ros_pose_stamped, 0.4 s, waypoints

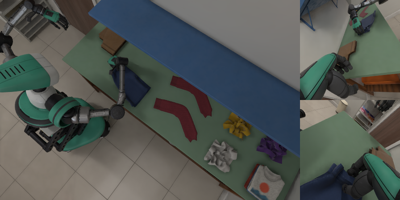R 571 -167 16, 0 -1 -100, 0 100 -1, 14, tips 15 18 124, 21 47 124, 4 46 125, -12 47 122, -27 50 110. L 546 283 147, 7 -16 -99, -40 90 -17, 43, tips 15 -18 124, 21 -76 126, 4 -76 125, -13 -76 121, -27 -78 109. Base. Camera 267 -744 1219, 21 17 -96, 61 -79 0
right_pose: {position: {x: 0.5715, y: -0.1670, z: 0.0163}, orientation: {x: 0.001, y: -1.000, z: 0.007, w: 0.001}}
right_gripper: {position: 0.0137}
right_thumb: {thumb_x: 0.0146, thumb_y: 0.0178, thumb_z: 0.1240}
right_index: {index_x: 0.0208, index_y: 0.0465, index_z: 0.1243}
right_middle: {middle_x: 0.0039, middle_y: 0.0465, middle_z: 0.1249}
right_ring: {ring_x: -0.0125, ring_y: 0.0473, ring_z: 0.1221}
right_little: {little_x: -0.0274, little_y: 0.0496, little_z: 0.1097}
left_pose: {position: {x: 0.5460, y: 0.2827, z: 0.1473}, orientation: {x: -0.209, y: 0.974, z: -0.084, w: 0.016}}
left_gripper: {position: 0.0431}
left_thumb: {thumb_x: 0.0151, thumb_y: -0.0177, thumb_z: 0.1241}
left_index: {index_x: 0.0208, index_y: -0.0757, index_z: 0.1256}
left_middle: {middle_x: 0.0042, middle_y: -0.0759, middle_z: 0.1252}
left_ring: {ring_x: -0.0125, ring_y: -0.0763, ring_z: 0.1213}
left_little: {little_x: -0.0274, little_y: -0.0784, little_z: 0.1093}
base: {forward: 0.0000, left: 0.0000, turn_left: 0.000}

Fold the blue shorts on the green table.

right_pose: {position: {x: 0.5721, y: -0.1672, z: 0.0124}, orientation: {x: 0.001, y: -1.000, z: 0.003, w: 0.003}}
right_gripper: {position: 0.0000}
right_thumb: {thumb_x: 0.0202, thumb_y: 0.0665, thumb_z: 0.1059}
right_index: {index_x: 0.0181, index_y: 0.0263, index_z: 0.1134}
right_middle: {middle_x: 0.0055, middle_y: 0.0356, middle_z: 0.1185}
right_ring: {ring_x: -0.0124, ring_y: 0.0468, ring_z: 0.1220}
right_little: {little_x: -0.0275, little_y: 0.0497, little_z: 0.1096}
left_pose: {position: {x: 0.5466, y: 0.2826, z: 0.1470}, orientation: {x: -0.209, y: 0.974, z: -0.083, w: 0.016}}
left_gripper: {position: 0.0433}
left_thumb: {thumb_x: 0.0148, thumb_y: -0.0171, thumb_z: 0.1243}
left_index: {index_x: 0.0208, index_y: -0.0756, index_z: 0.1256}
left_middle: {middle_x: 0.0038, middle_y: -0.0763, middle_z: 0.1250}
left_ring: {ring_x: -0.0125, ring_y: -0.0761, ring_z: 0.1216}
left_little: {little_x: -0.0271, little_y: -0.0779, little_z: 0.1091}
base: {forward: 0.0000, left: -0.0001, turn_left: 0.000}
